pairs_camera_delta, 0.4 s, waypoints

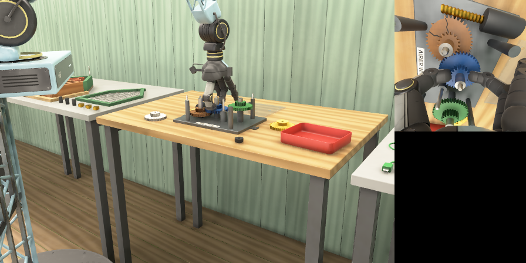R 73 -92 1381, 5 94 33, 48 -31 82, 30, tips 0 -29 157, 30 117 163, 0 25 159, -30 118 163. Base. Camera 387, -3 -95 -30

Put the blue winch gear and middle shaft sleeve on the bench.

position x=+0 y=-3 z=-1 grip=-16 thumb thumb_x=+0 thumb_y=+5 thumb_z=-2 index index_x=+0 index_y=-9 index_z=+6 middle middle_x=+0 middle_y=-6 middle_z=-2 ring ring_x=+0 ring_y=-13 ring_z=+8 | base forward=+0 left=+0 turn_left=+0.0
